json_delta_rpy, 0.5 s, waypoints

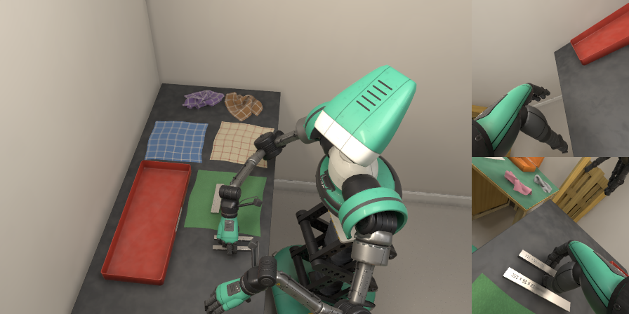R 443 47 865, 0 0 -100, 21 98 0, 19, tips 14 31 125, 23 65 125, 7 65 125, -10 43 56, -22 41 51. L 497 330 1034, 0 0 -100, -100 0 0, 96, tips 15 12 123, 21 -106 124, 4 -106 125, -13 -107 122, -28 -104 102. Base. Camera 551 836 2229, -10 -67 -74, -99 15 0

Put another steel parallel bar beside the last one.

{"right": {"position": {"x": -0.5, "y": 0.4, "z": 9.1}, "grip": 0.26, "thumb": {"thumb_x": 0.1, "thumb_y": -4.1, "thumb_z": 0.0}, "index": {"index_x": 0.5, "index_y": 1.5, "index_z": 0.0}, "middle": {"middle_x": 0.0, "middle_y": 1.9, "middle_z": 0.0}, "ring": {"ring_x": 0.1, "ring_y": -2.7, "ring_z": 6.6}, "little": {"little_x": 0.4, "little_y": -2.5, "little_z": 4.3}}, "left": {"position": {"x": -0.1, "y": -0.1, "z": 0.1}}, "base": {"forward": 0.0, "left": 0.2, "turn_left": 0.0}}
